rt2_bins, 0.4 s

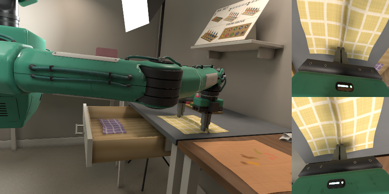R 763 -179 814, 0 0 -100, 100 1 0, 2. L 761 12 813, 0 1 -100, -100 0 0, 2. Base. Camera 280 -768 1040, 35 92 -17, 94 -34 8

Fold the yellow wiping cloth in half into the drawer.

0 129 129 140 128 128 128 255 128 127 140 128 128 128 255 128 128 128
